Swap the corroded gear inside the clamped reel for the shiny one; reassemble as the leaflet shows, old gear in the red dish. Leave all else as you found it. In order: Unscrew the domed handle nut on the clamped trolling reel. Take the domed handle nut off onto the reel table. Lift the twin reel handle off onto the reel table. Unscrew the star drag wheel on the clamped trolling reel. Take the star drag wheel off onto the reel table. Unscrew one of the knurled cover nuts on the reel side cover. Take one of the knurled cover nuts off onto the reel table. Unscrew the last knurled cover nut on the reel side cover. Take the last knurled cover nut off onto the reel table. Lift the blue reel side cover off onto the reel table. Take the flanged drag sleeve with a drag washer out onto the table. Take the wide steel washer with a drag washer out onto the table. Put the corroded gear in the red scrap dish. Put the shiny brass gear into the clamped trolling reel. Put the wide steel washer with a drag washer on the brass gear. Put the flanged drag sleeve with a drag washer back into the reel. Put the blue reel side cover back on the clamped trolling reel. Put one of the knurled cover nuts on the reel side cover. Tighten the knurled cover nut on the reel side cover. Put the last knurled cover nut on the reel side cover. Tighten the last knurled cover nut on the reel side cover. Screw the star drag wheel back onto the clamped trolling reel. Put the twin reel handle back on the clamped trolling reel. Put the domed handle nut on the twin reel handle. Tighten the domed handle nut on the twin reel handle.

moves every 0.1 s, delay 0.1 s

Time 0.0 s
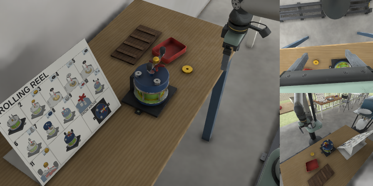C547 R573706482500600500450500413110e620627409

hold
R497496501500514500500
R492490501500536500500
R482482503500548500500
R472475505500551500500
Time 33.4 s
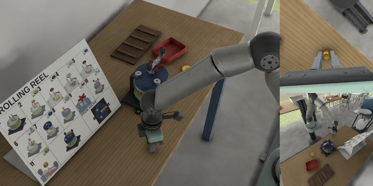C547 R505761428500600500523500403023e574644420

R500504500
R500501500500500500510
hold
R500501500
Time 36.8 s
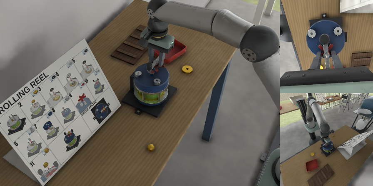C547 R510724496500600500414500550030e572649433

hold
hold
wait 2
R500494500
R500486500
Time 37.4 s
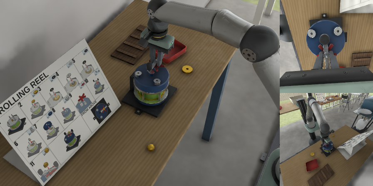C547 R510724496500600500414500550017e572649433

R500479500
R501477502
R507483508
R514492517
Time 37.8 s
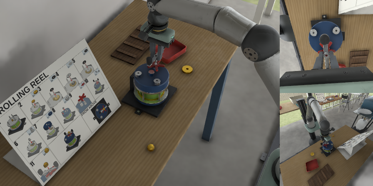C547 R510716497500600500414500550017e574648433

R524497528
R531499536
R536500541
R536501542
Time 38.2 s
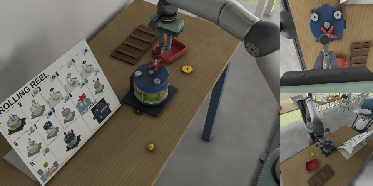C547 R520714508500600500414500550017e577649438

R537502543
R537505543
R537515543
R537526542
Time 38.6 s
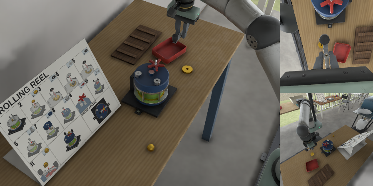C547 R536715527500600499414500550017e581652449

R537534543
R537538543
R536539543
R536539542
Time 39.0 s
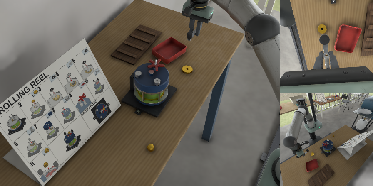C547 R553729546500600499414500550017e584661463

R534539540
R531540536
R524539527
R516537518
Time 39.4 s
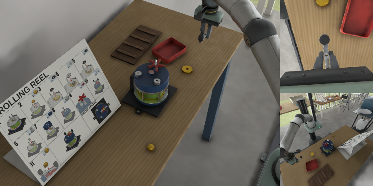C547 R568747564500600499414500550017e590676478

R508529509
R503522504
R500514501
R500509500
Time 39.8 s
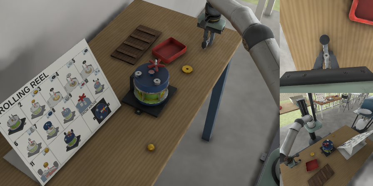C547 R572760569500600500414500550017e592685483

R500504499
R500502499500500500513
hold
R499501500
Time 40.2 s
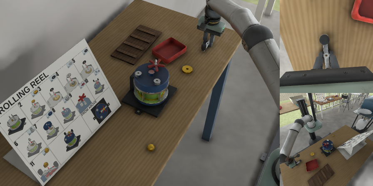C547 R573762569500600500414500550030e592685483

hold
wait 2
R500494500
R500485500
R500472500
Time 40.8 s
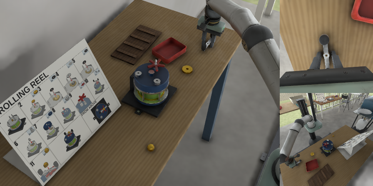C547 R572762569500600500414500550030e592685483

R500463500
R497459497500502500500
R493459491500503500500
R482459480500504500500
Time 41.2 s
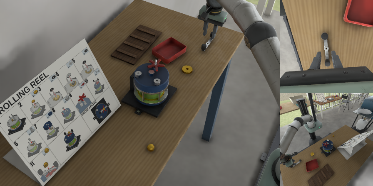C547 R572747569500600500414500551030e593681481

R473459469500504500500
R465459462500504500500
R462461458500504500538
R461469456499505500500
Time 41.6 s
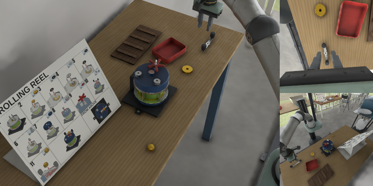C547 R561728556500600500418499557030e588667470

R461478455499505500500
R461489456500504499500
R461496456500504499500
R461499457500504500500
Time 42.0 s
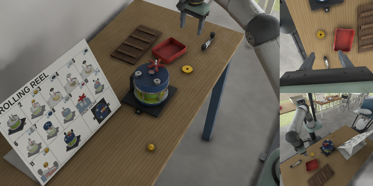C547 R543718536500600500422500562068e582656455

R461499457499504501500
R460500456499504500500
R461501456500504500500
R463500458500505500500
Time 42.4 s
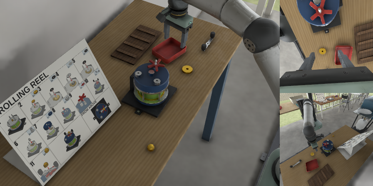C547 R526718517500600500426500567068e577651443

R466500462500505500500
R473505470500504500500
R482509479500504500500
R491514490
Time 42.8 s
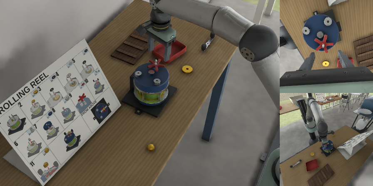C547 R511719500500600500431500572068e572650434

R497518497499501500500
R499516499
R500510500
R500504500
